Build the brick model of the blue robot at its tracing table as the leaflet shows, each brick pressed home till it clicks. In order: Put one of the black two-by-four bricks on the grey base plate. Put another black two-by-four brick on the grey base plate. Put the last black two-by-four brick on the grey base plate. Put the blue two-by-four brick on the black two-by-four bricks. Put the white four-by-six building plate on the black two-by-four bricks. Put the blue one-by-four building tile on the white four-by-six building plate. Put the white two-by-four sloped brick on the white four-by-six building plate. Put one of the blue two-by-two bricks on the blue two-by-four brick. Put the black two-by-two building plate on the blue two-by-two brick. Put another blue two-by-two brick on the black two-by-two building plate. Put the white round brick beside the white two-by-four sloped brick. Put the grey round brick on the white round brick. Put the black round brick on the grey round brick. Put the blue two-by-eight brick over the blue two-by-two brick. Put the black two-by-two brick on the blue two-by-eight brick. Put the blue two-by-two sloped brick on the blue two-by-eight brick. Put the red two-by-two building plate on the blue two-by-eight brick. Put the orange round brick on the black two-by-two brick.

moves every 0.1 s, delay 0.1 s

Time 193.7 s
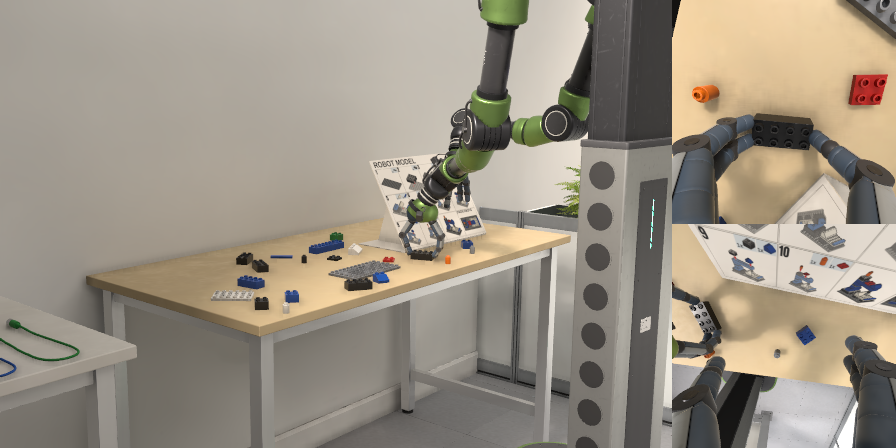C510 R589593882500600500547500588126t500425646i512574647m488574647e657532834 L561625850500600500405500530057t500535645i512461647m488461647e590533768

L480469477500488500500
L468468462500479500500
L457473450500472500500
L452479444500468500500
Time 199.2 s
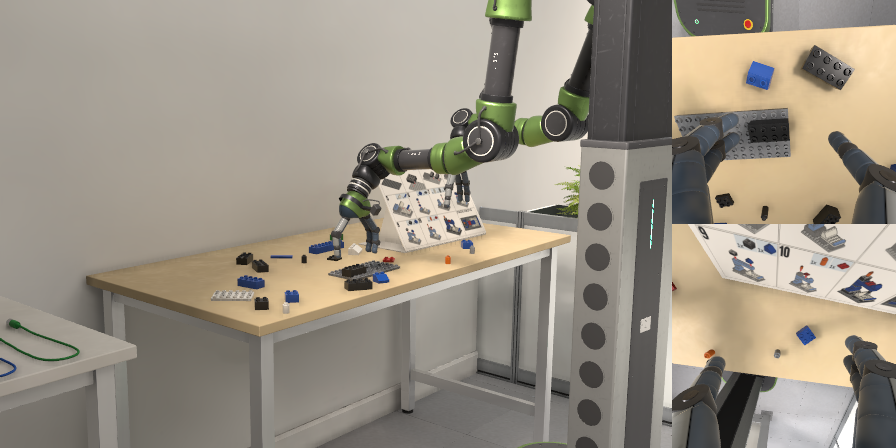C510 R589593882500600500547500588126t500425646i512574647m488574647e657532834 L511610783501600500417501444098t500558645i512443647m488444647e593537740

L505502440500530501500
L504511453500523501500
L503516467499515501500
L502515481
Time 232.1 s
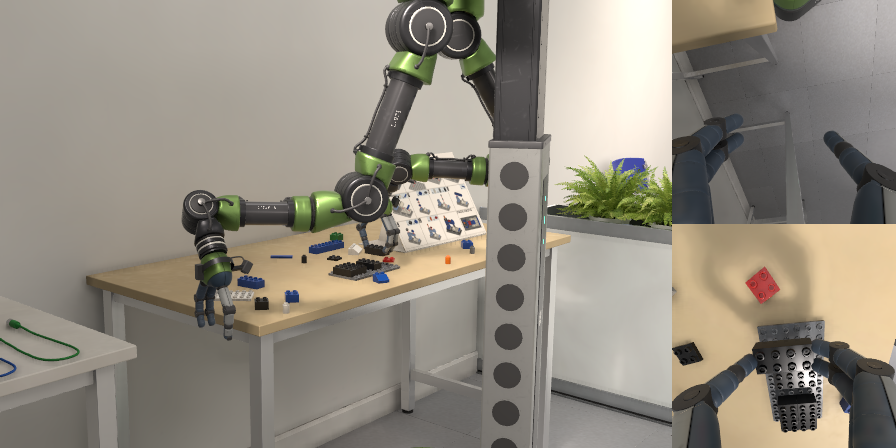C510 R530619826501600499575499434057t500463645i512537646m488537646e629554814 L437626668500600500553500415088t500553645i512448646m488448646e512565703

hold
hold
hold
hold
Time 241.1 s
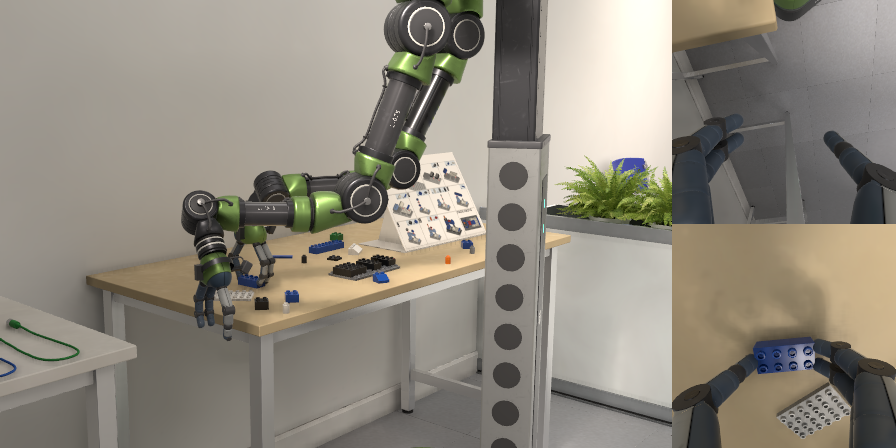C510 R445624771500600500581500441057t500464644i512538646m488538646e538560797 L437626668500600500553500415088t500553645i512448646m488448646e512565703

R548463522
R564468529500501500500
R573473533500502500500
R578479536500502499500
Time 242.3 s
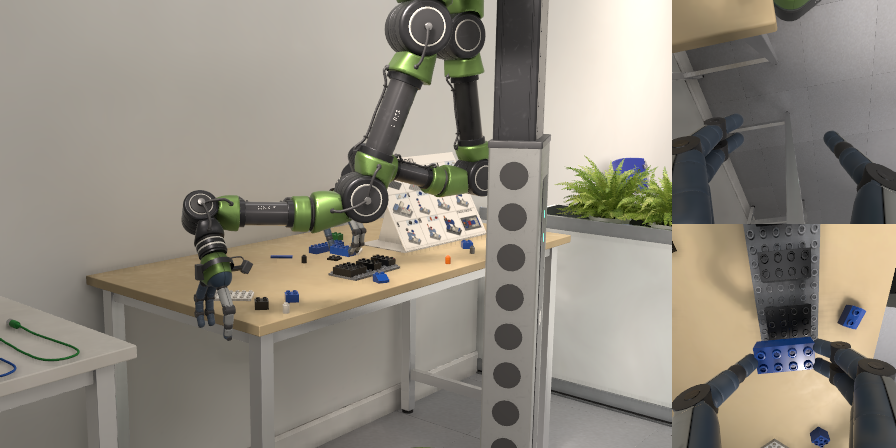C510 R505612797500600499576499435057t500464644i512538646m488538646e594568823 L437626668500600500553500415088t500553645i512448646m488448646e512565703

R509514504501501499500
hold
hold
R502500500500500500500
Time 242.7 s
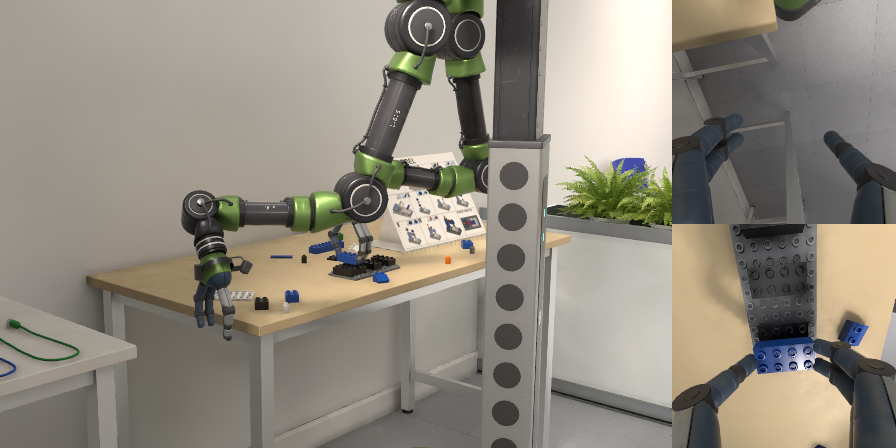C510 R508616799501600500575499434057t500464644i512538646m488538646e598567825 L437626668500600500553500415088t500553645i512448646m488448646e512565703

hold
hold
R500501500499500500500
R499502500498500499500
R499504500
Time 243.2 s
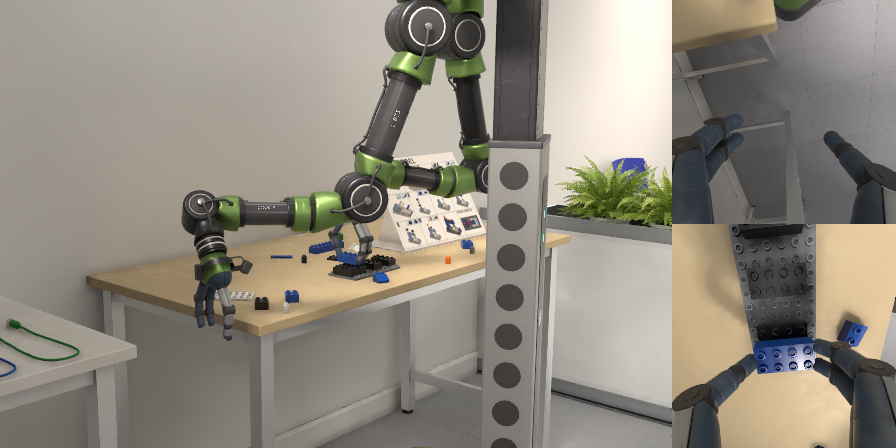C510 R508616799501600499575499434057t500464644i512538646m488538646e598567825 L437626668500600500553500415088t500553645i512448646m488448646e512565703

R500504500
R501504501
R501504501
R501506501
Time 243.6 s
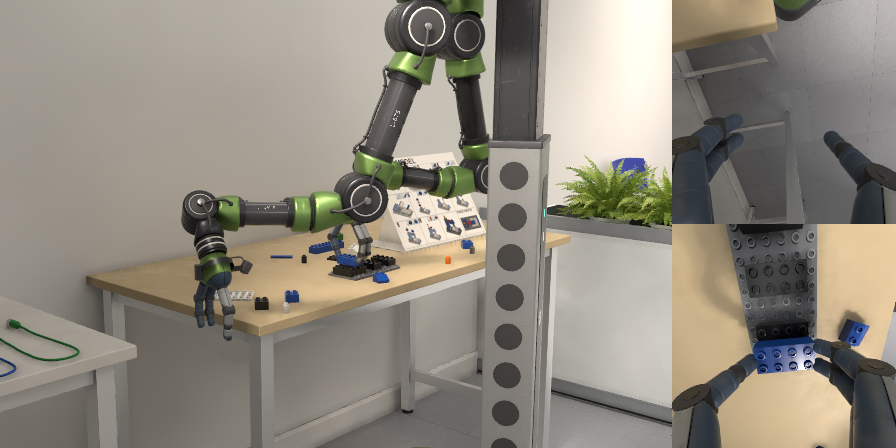C510 R507618799502600498575497434057t500464644i512538646m488538646e598567824 L437626668500600500553500415088t500553645i512448646m488448646e512565703

R501508500499500500500
R501510500499500499500
R501513501498500498500
R501516501
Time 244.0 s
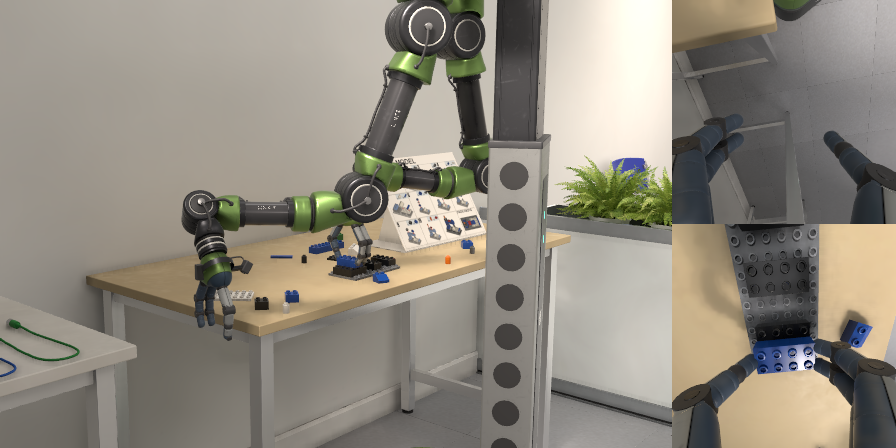C510 R507619799502600497575497434057t500464644i512538646m488538646e598567824 L437626668500600500553500415088t500553645i512448646m488448646e512564703

R501518501498500498500
hold
hold
R502507500501500500500
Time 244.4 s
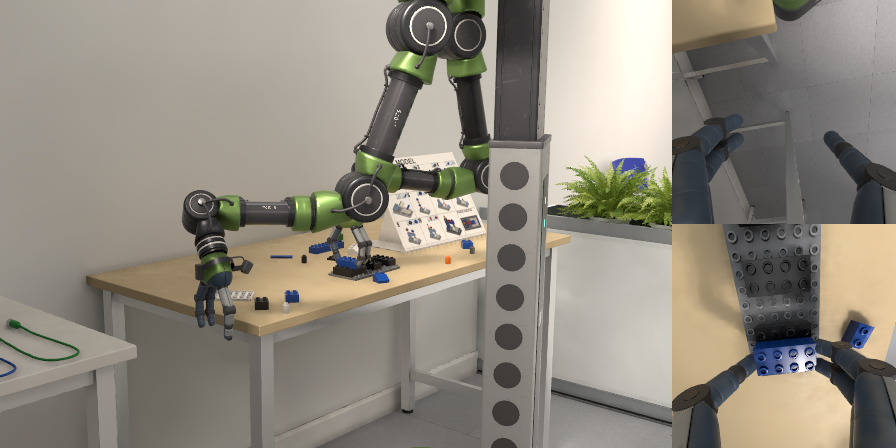C510 R507620799503600496575495435057t500465644i512539646m488539646e598567824 L437626668500600500553500415088t500553645i512448646m488448646e512564703

R502501500503500502500
R503500500
hold
R502501500i500474495m500474495
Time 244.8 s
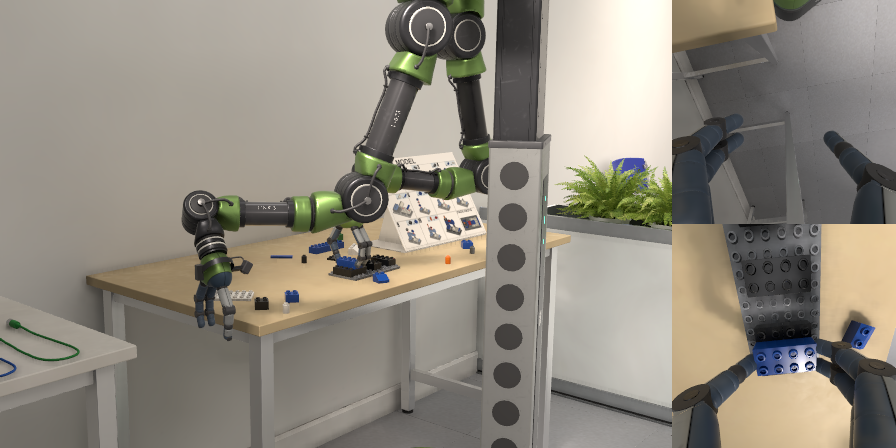C510 R507620799502600497576497435057t500464644i512539646m488538646e598567824 L437626668500600500553500415088t500553645i512448646m488448646e512565703

hold
hold
R501500500t500515497i500487498m500487498 L499483499
R501499500t500501500i500499500m500499500 L498468499499501501500
Rt500499500i500501500m500501500 L497456498
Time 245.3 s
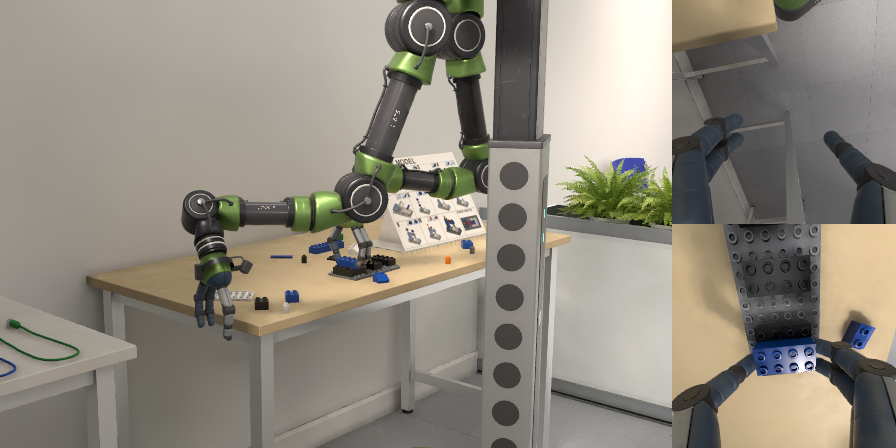C510 R507620799502600497576497435057t500464644i512539646m488538646e598567824 L437625668500600500553500415088t500553645i512448646m488448646e512565703

R501498500t500498500i500503500m500503500 L499456500
R502493501t500497500i500504500m500504500 L500467500500501501500
R502487501t500491500i500508500m500508500
R502477502t500482500i500515500m500515500
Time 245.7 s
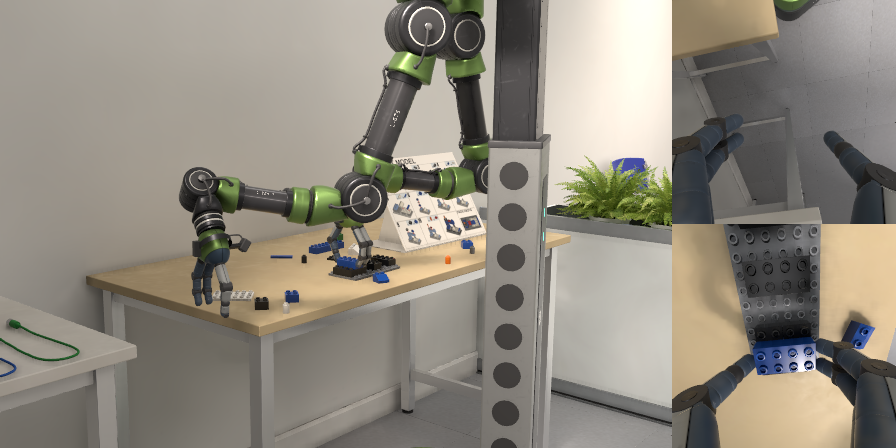C510 R507620799501600498576497435063t500461644i512541646m488541646e598567825 L436613668499600499552500415088t500553645i512448646m488448646e511564703

R502469507t500483501i500514500m500514500
R506465522
R510467540501498501500i500504500m500504500
R514476555
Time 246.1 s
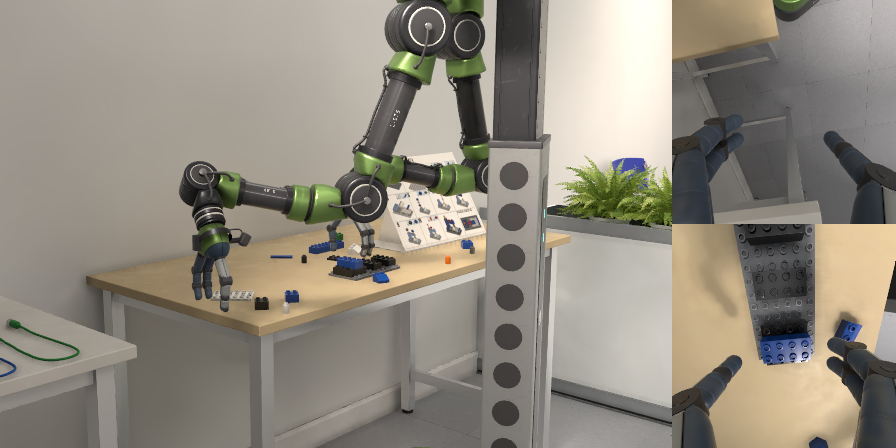C510 R508612801501600498576498435095t500443645i512556646m488556646e599567824 L436611668499600499551500414088t500553645i512448646m488448646e511564703

R516486561502498501500
R515494553502498501500
R511499541502497501500
R507500525
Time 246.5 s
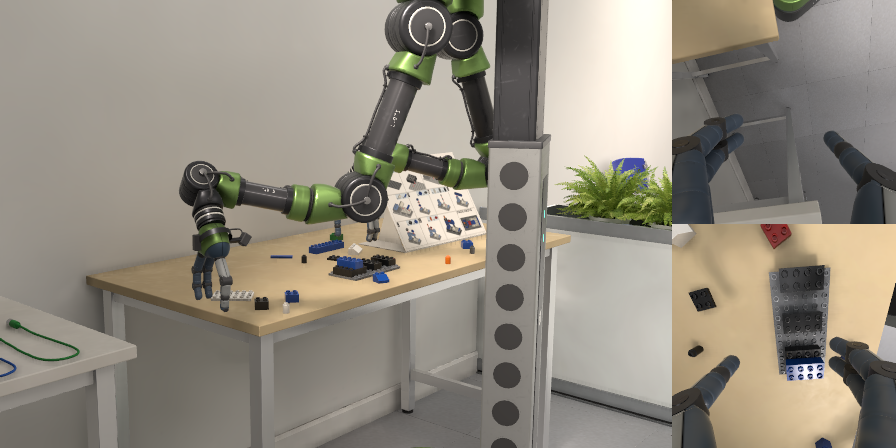C510 R513606819500600499577499436098t500442645i512557646m488557646e611563818 L436611668499600499551500414088t500553645i512448646m488448646e511564703

hold
hold
hold
hold
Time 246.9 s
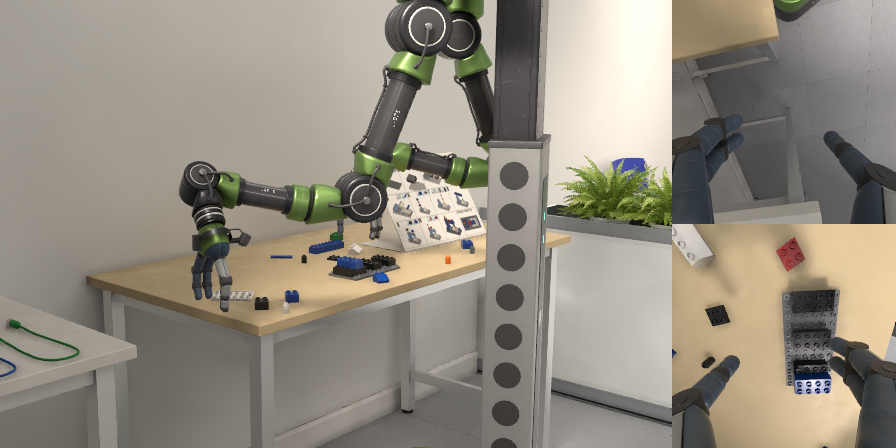C510 R514606823500600500578500438098t500442645i512557646m488557646e613563816 L436611668499600499551500414088t500553645i512448646m488448646e511564703

hold
B500500499
B497498491
B492495477
B486492461
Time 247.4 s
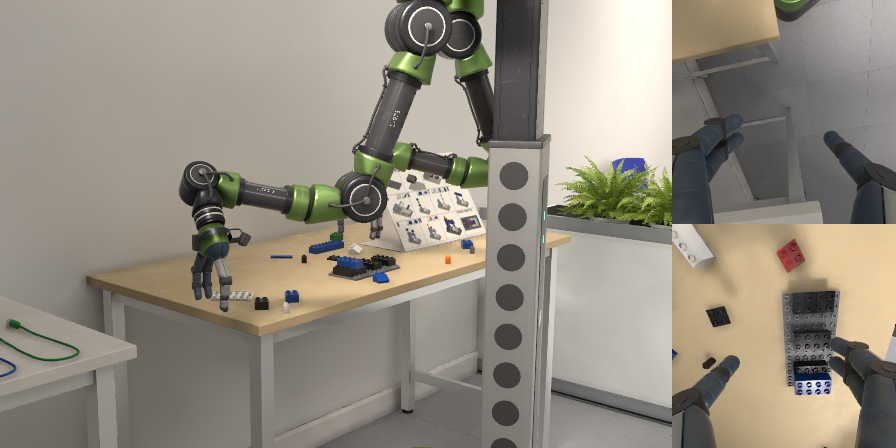C510 R514606824500600500578500437098t500442645i512557646m488557646e614563816 L435611669499600499551500414088t500553645i512448646m488448646e511564703

B481489447
B477487436
B475486429
B475486426
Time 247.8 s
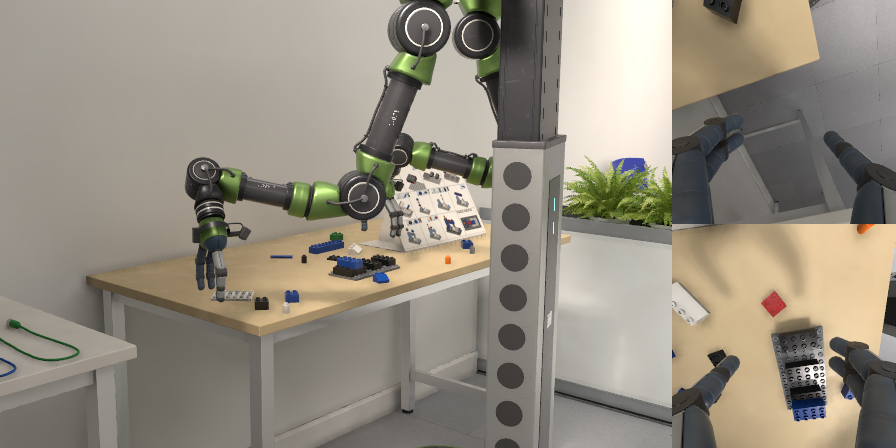C510 R533606834500600500568500427098t500442645i512557646m488557646e630562812 L433611692499600500538500408088t500553645i512448646m488448646e513565715

B475486428
B477488435
B481490445
B486492459
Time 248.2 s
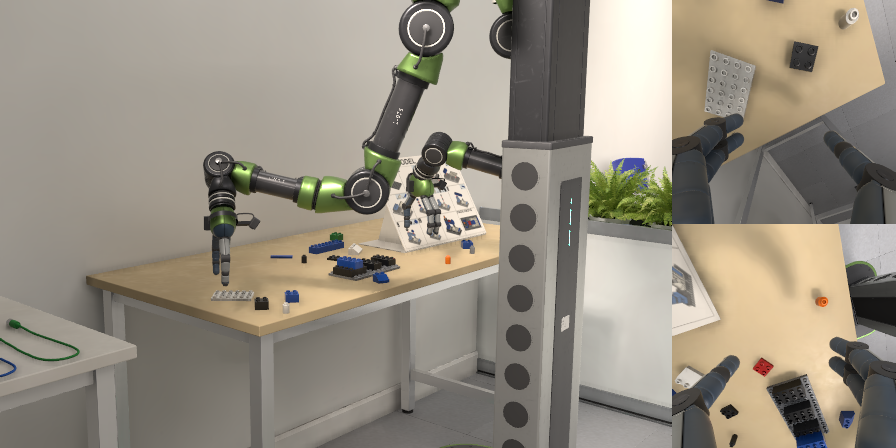C510 R561606843500600500552500415098t500442645i512557646m488557646e652563802 L435611724499600500519500402088t500553645i512448646m488448646e517564730

B492495475
hold
hold
hold
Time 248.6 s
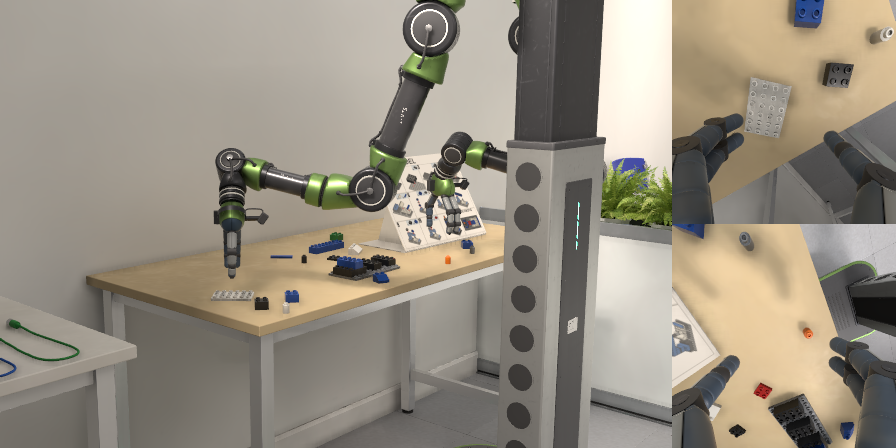C510 R574606845500600500545500411098t500442645i512557646m488557646e660563796 L437611737498600500510500401088t500553645i512448646m488448646e520564737

hold
hold
hold
hold
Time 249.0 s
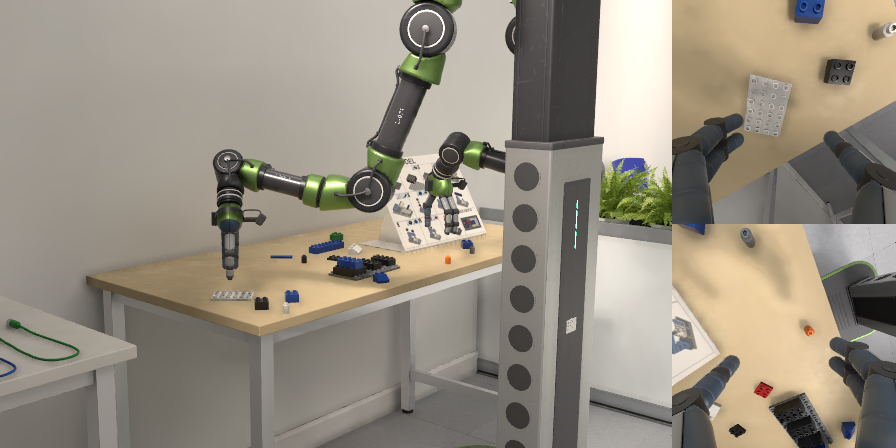C510 R573606845500600500545500411098t500442645i512557646m488557646e660562796 L437611737498600500511500401088t500553645i512448646m488448646e520564736

hold
hold
L500504508500504500500
L499508515500508499500
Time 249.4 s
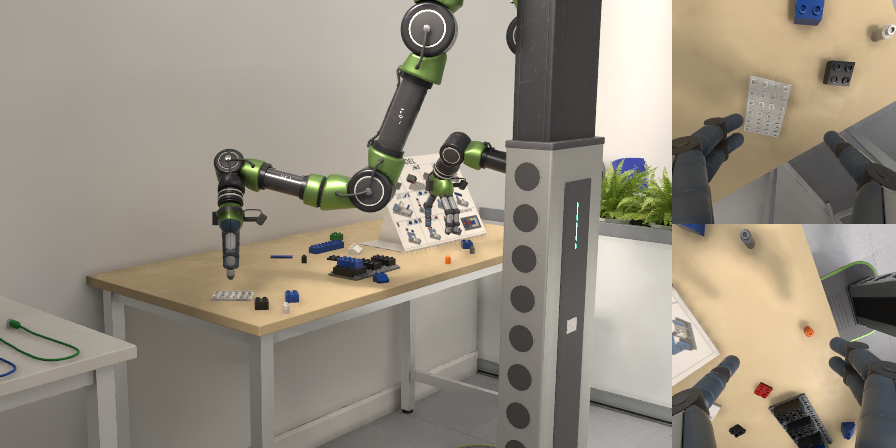C510 R573606845500600500545500411098t500442645i512557646m488557646e659563796 L437611737499600500511500401088t500553645i512448646m488448646e520564736

L499512521500510499500
L498512522500511499500
L499509516
L500504510
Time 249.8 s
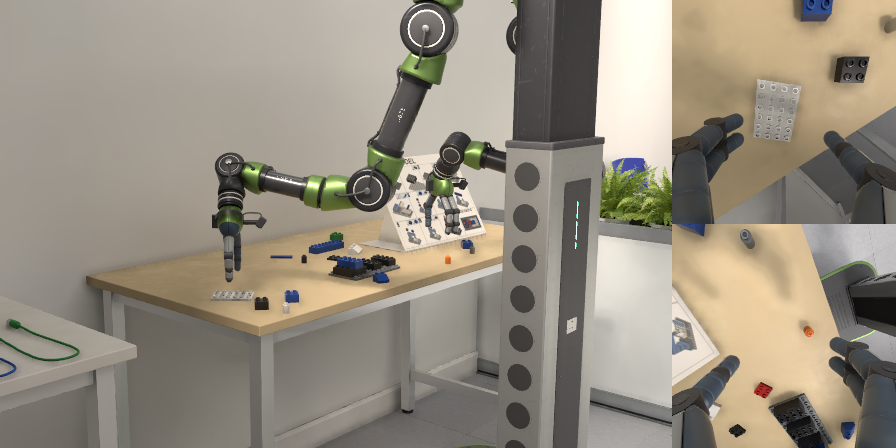C510 R573606845500600500545500411098t500442645i512557646m488557646e660563796 L436614742500600500502500400088t500553645i512448646m488448646e519564738

hold
hold
hold
hold
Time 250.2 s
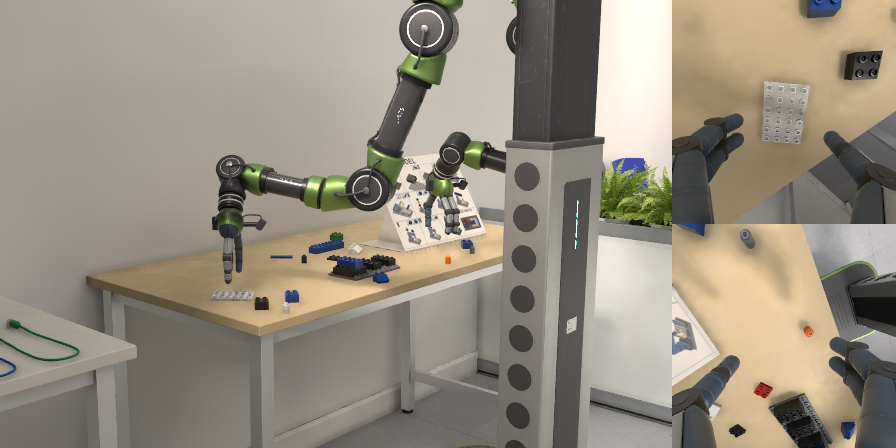C510 R573606845500600500545500411098t500442645i512557646m488557646e660563796 L436615744500600500498500400088t500553645i512448646m488448646e519564739

L501506500t500495500i500506500m500505500
L502512500500501500500
L503519499t500495500m500506500
L503521499t500495500i500505500m500505500
L503521499t500495500i500505500m500505500
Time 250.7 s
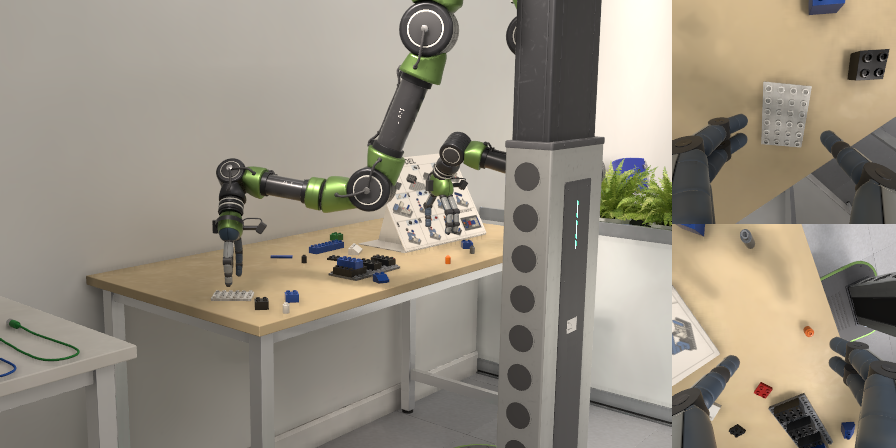C510 R573606845500600500545500411098t500442645i512557646m488557646e660563796 L436618744500600500498500400079t500549645i512453646m488453646e520564739

L501518500t500495500i500505500m500505500
L501514500t500495500i500505500m500505500
L501509500t500495500i500505500m500505500
L501505500t500495500i500505500m500505500
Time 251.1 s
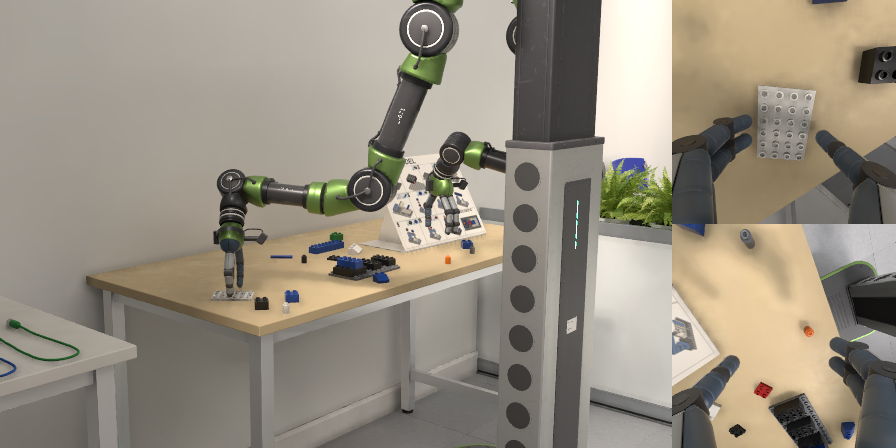C510 R573606845500600500545500411098t500442645i512557646m488557646e660563796 L437625744500600500497500400068t500543645i512458646m488458646e520564738

Lt500495500i500505500m500505500
Lt500495500i500505500m500505500
Lt500495500i500505500m500505500
Lt500495500i500505500m500505500
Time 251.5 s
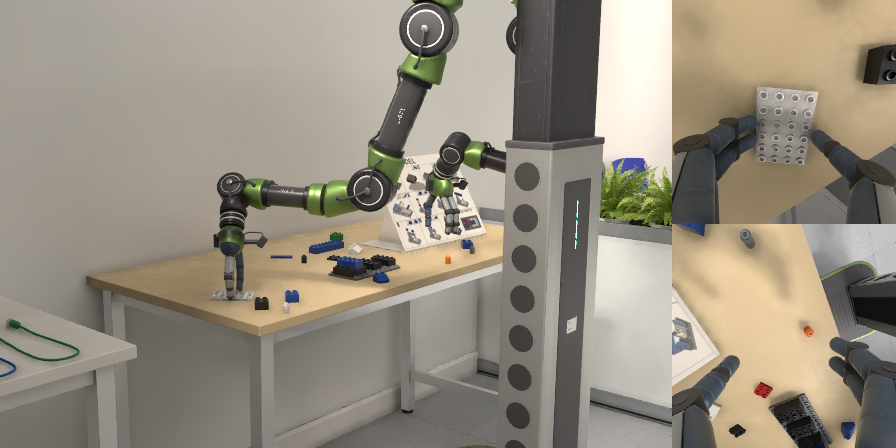C510 R573606845500600500545500411098t500442645i512557646m488557646e660563796 L437626744500600500497500400055t500537645i512465646m488464646e520564738

Lt500495500i500505500m500505500
Lt500495500i500505500m500505500
Lt500500499i500500501m500505500
Lt500495499i500504500
Lt500495499i500504499m500503499
Lt500494499i500505499m500503499
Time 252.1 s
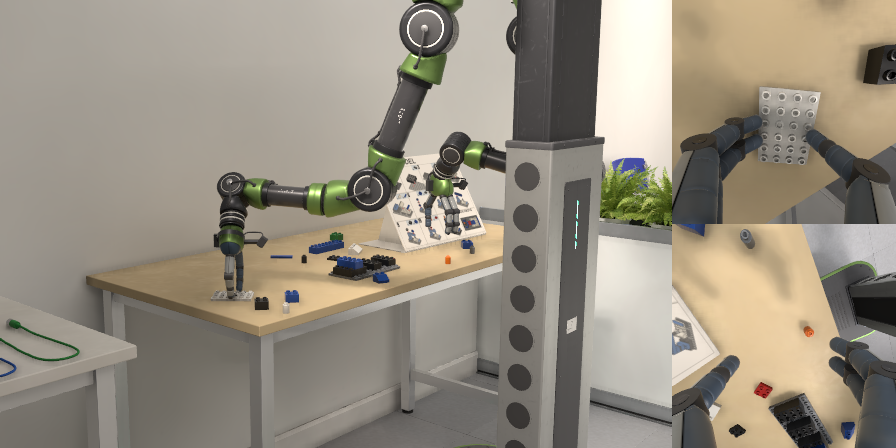C510 R573606845500600500545500411098t500442645i512557646m488557646e660563796 L437626744500600500497500400045t500532645i512469647m488470647e520564738

Lt500495499m500504499
Li500504499
Lt500496500m500504500
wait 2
Li500504500
Lt500495499m500504499
hold
Lt500493498i500505499m500506499
hold
Lt500491498i500506499m500506499
L502499501
L507490505500503500500t500490498i500507499m500507499
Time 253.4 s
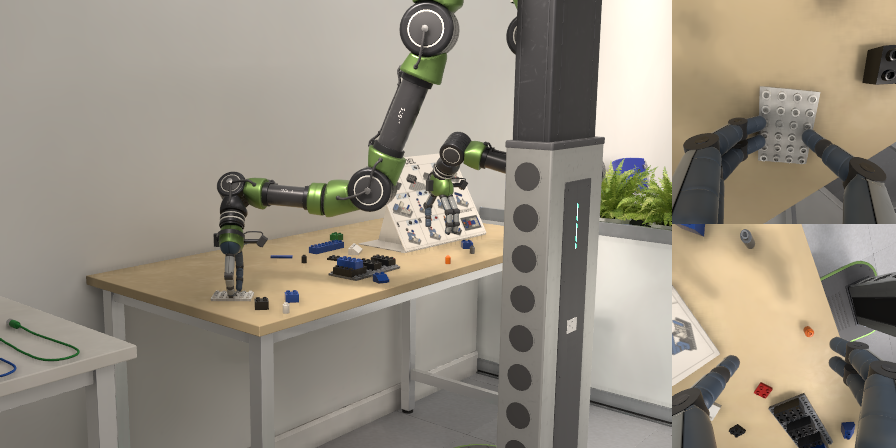C510 R573606845500600500545500411098t500442645i512557646m488557646e659563796 L437626744500600500497500400038t500528645i512473646m488473646e520564738

L515480512500507500500t500489497i500508498m500508498
L527472525500516500500
L538471537500525500500t500488497i500510498m500510498
L544475547500533500500t500487496i500511497
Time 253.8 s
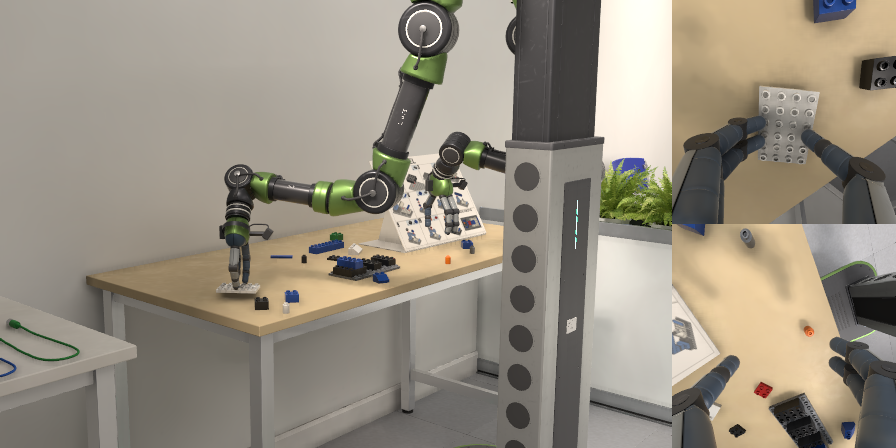C510 R573606845500600500545500411098t500442645i512557646m488557646e660563796 L441620749500600500488500401038t500527645i512472646m488472646e524566738

L547479551500538500500t500486496m500511497
L547483553500541499500
L548486553500542499500t500484495i500513497m500513497
L550488553501542499500
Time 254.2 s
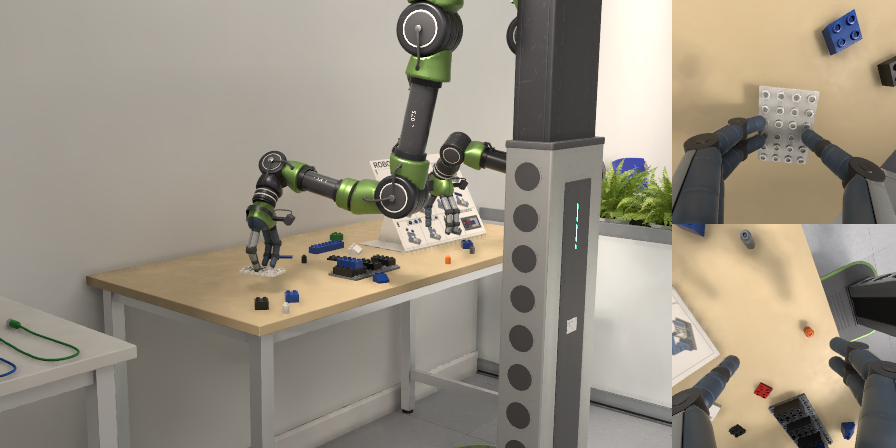C510 R573606845500600500545500411098t500442645i512557646m488557646e660563796 L455614764500600500451500413038t500527645i512472646m488472646e537569737

L551489552501542500500t500483494i500514496m500514496
L553490551501542500500
L554491550501542499500t500481494i500516496m500516496
L556492548501541499500
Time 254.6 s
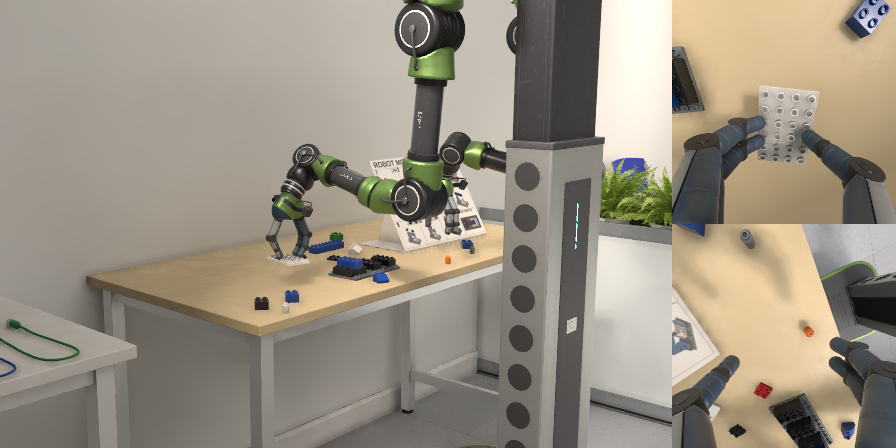C510 R573606845500600500545500411098t500442645i512557646m488557646e659563797 L473610782500600499415500447038t500527645i512472647m488472647e548570732

L557493547501541499500t500480493i500517495m500517495
L558494545501542499500t500479493i500518495m500518495
L559495544501542499500t500478492m500518494
L559496542501543499500t500477491i500519494m500519494
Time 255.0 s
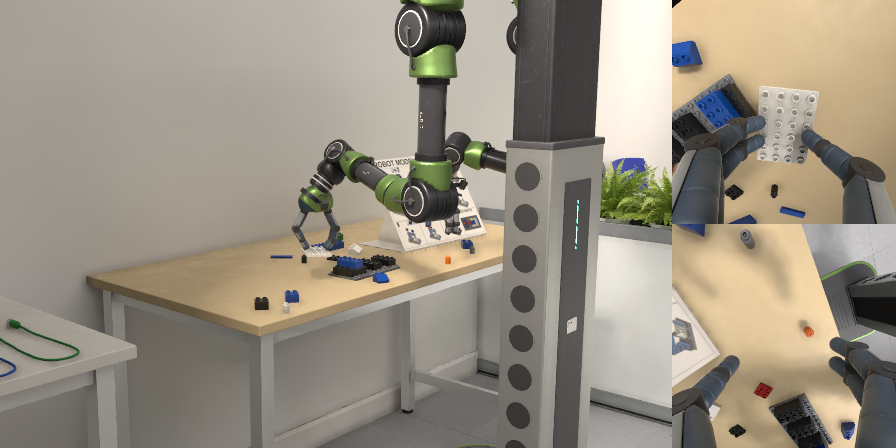C510 R573606845500600500545500411098t500442645i512557646m488557646e659563797 L488608795501600499401500483038t500527645i512472647m488472647e552570728

L560497541501543499500
L560499540501543499500t500476491i500520494m500520494
L561502540501542498500t500475490i500521493m500521493
L561508539501540498500
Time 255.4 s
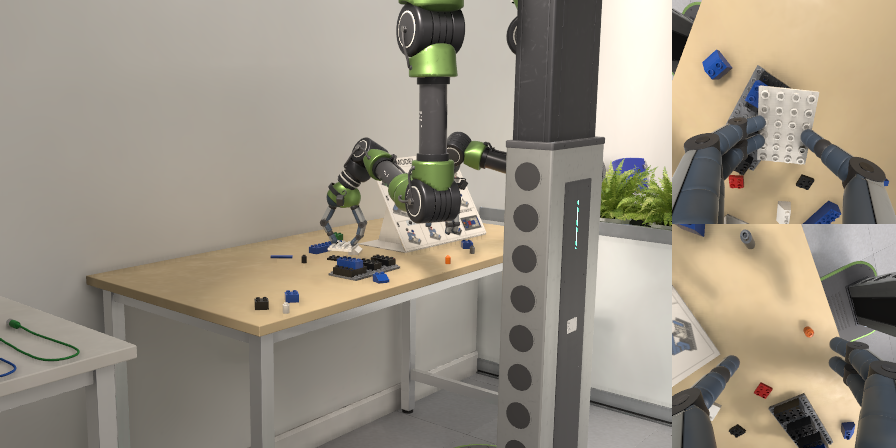C510 R573606845500600500545500411098t500442645i512557646m488557646e659563797 L509608808500600499406501534038t500527644i512472647m488472647e553570724

L558514538501537498500t500473489i500522492m500522492
L547522530501528499500
L533525522501519499500
L519521512
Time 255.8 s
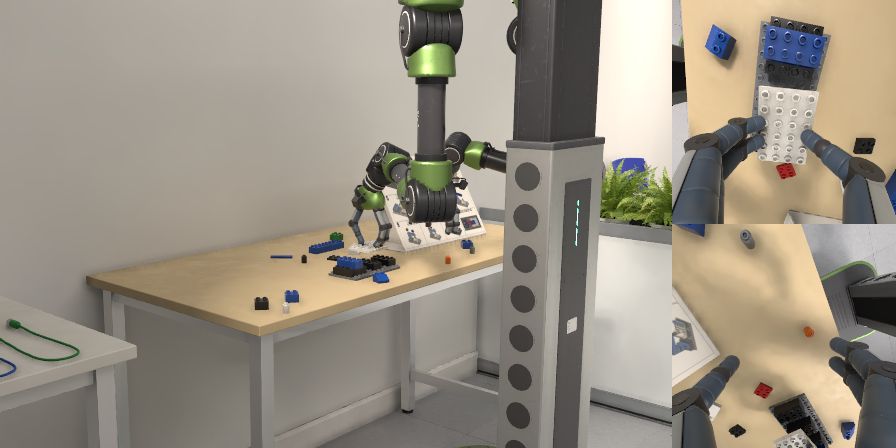C510 R573606845500600500545500411098t500442645i512557646m488557646e659563796 L523612818501600498421501561038t500527644i512472647m488472647e552570724

L509513506
hold
hold
hold
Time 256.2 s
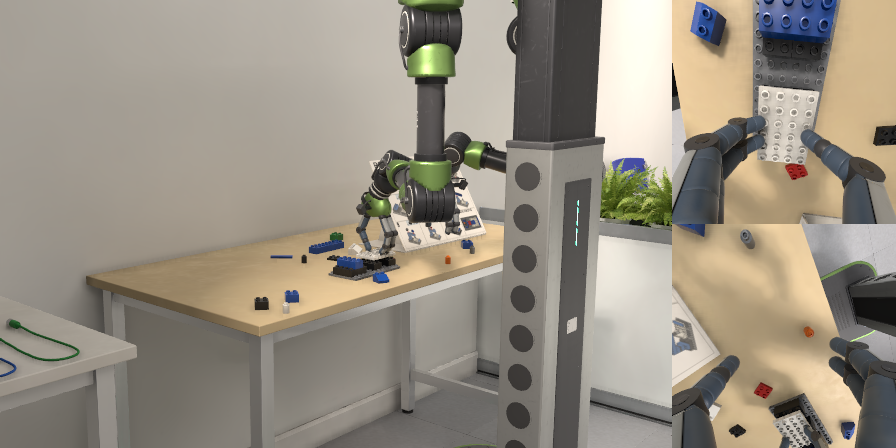C510 R573606845500600500545500411098t500442645i512557646m488557646e659563796 L526616820501600499425502566038t500527644i512472647m488472647e551570724

hold
hold
hold
L499500499
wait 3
L501501499499500499500
L501502499499500498500
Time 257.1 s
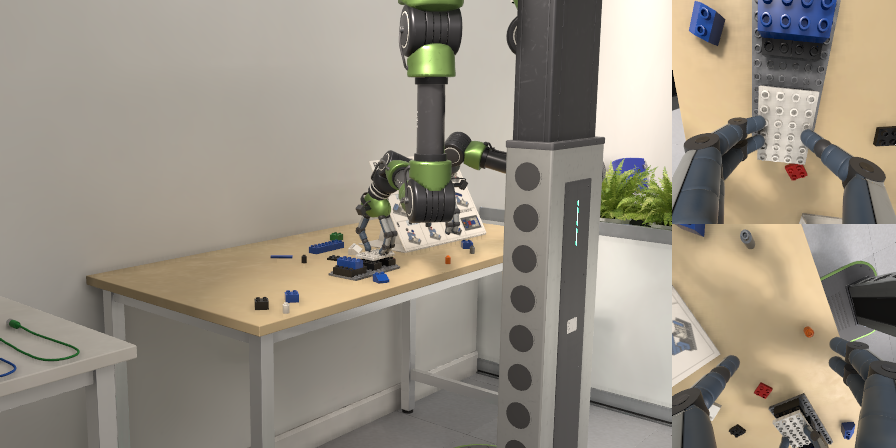C510 R573606845500600500545500411098t500442645i512557646m488557646e659563796 L526617820501600499425502566038t500527644i512472647m488472647e551570724

L501503499
L500503499
L500503499
L500504499
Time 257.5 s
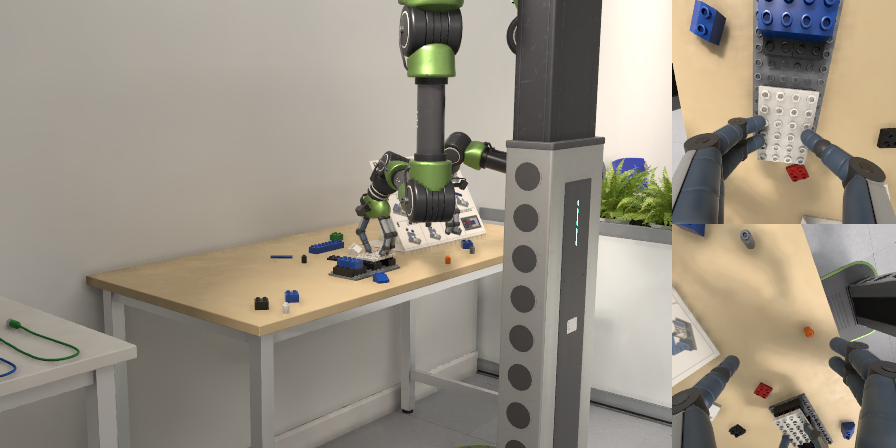C510 R573606845500600500545500411098t500442645i512557646m488557646e659563796 L526617820503600498425504566038t500527644i512472647m488472647e551570725

L500506499499500500500
L500508499499500499500
L500510499498500498500
L500513499498500497500
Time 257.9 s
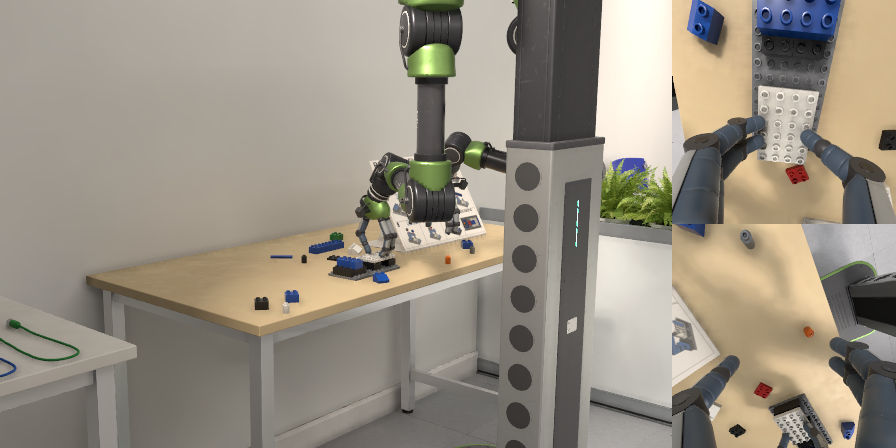C510 R573606845500600500545500411098t500442645i512557646m488557646e659562796 L526618820503600498425504565038t500526644i512471647m488471647e551570725

L500516499497500497500
L501519499496500496500
L501522499496500496500
L501524498496500496500
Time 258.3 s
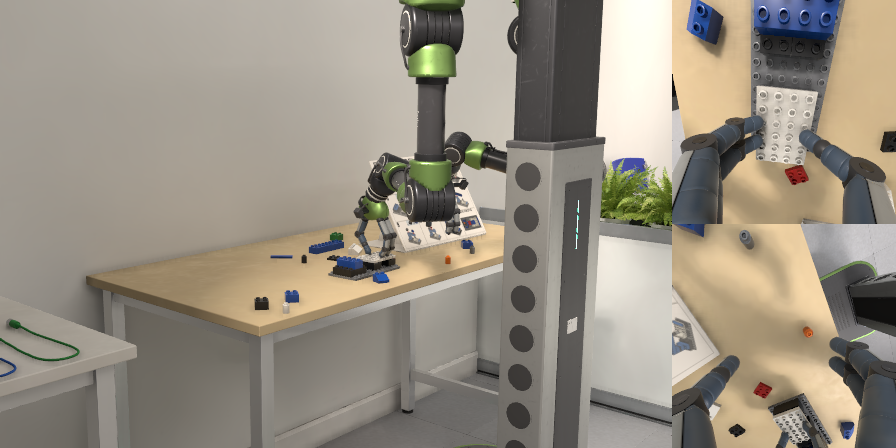C510 R573606845500600500545500411098t500442645i512557646m488557646e659562796 L526619820506600496425507565038t500525643i512470646m488470646e551570727

L502523498
L503521497
L504513496500500501500
L504505495503500504500
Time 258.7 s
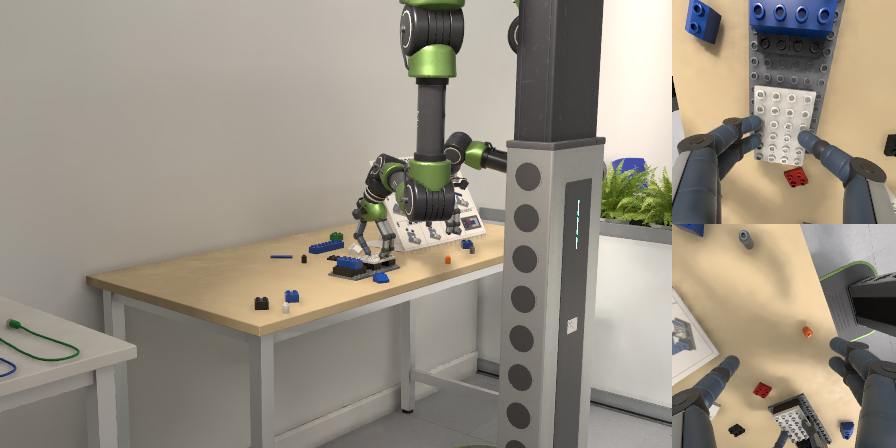C510 R573606845500600500545500411098t500442645i512557646m488557646e659562796 L525620821507600495425509565039t500523642i512468646m488468646e551570728

L504503496503500504500
hold
hold
hold
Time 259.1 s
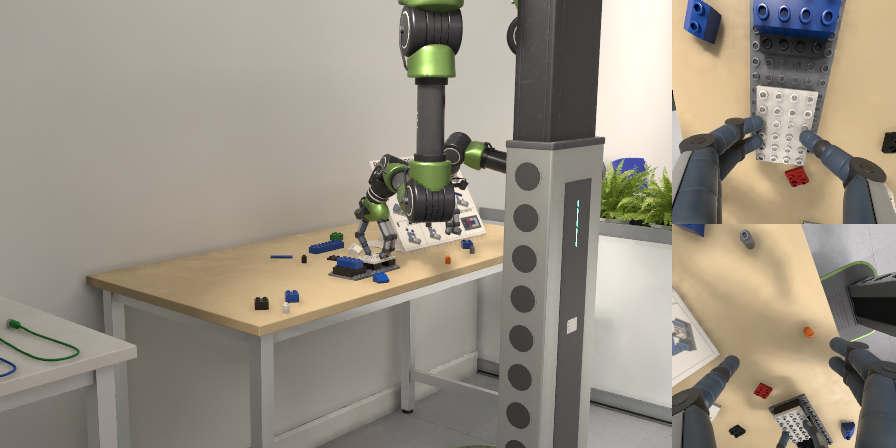C510 R573606845500600500545500411098t500442645i512557646m488557646e659563796 L526619820504600497425505565039t500526643i512470646m488470646e551570725

hold
L501501498i500524494
L501499498t500483495i500516497m500516497
Lt500501500i500501500m500501500
L501498499t500513502i500491501m500491501
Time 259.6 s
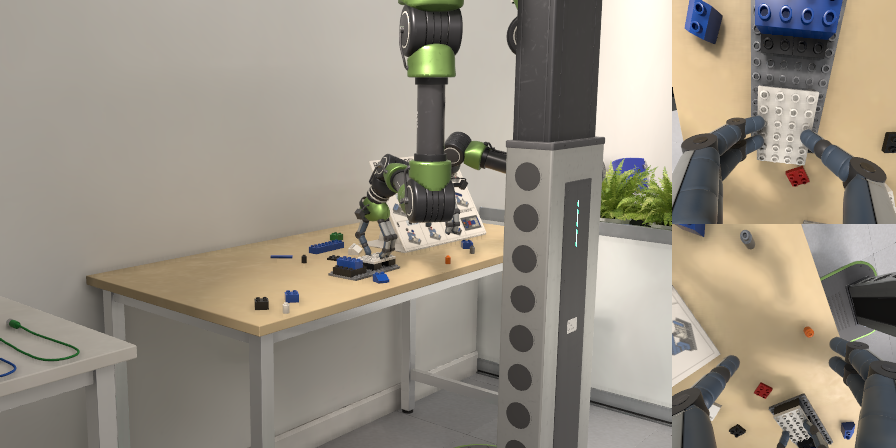C510 R573606845500600500545500411098t500442645i512557646m488557646e659563796 L526619820504600497425505565038t500527644i512471646m488471646e551570725

L501493499t500515502i500489501m500488501
L500488500t500517501i500489500m500489500
L495479506500496501500t500507500i500495500m500495500
L488474513500490501500t500501500
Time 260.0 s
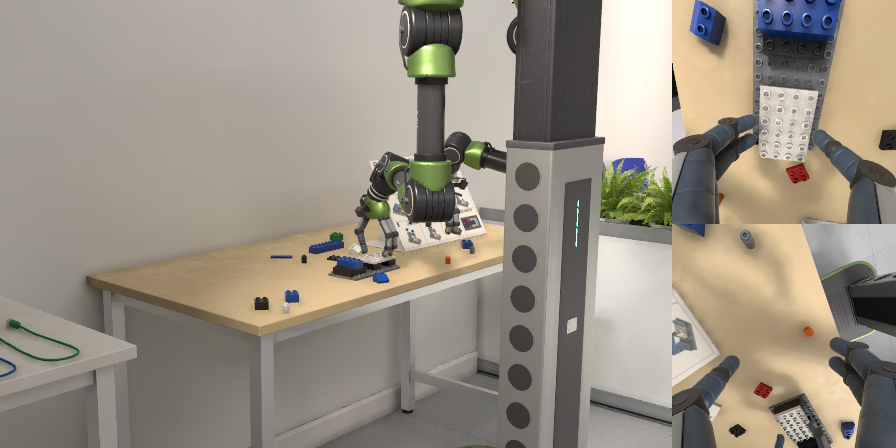C510 R573606845500600500545500411098t500442645i512557646m488557646e659563796 L526617820503600497425504565063t500542646i512461647m488461647e551570725

L480474522500478501500
L474478527500467500500
L471484529500458500500
L471488528500454500500
